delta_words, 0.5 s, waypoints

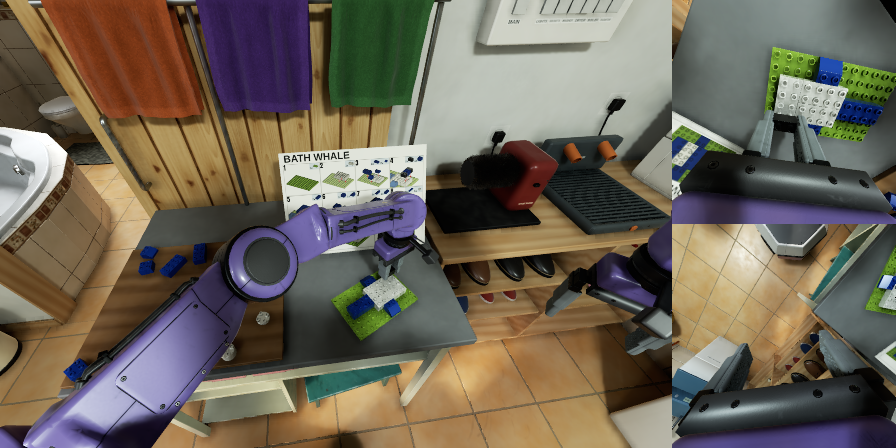R 397 402 190, 0 100 0, -82 0 57, 94. L 140 582 421, 0 100 0, -82 0 -57, 30. Base. Camera 639, 0 70 71, 100 0 0

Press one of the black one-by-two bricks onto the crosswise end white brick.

R right 0 L down 10 close 30 B500500500
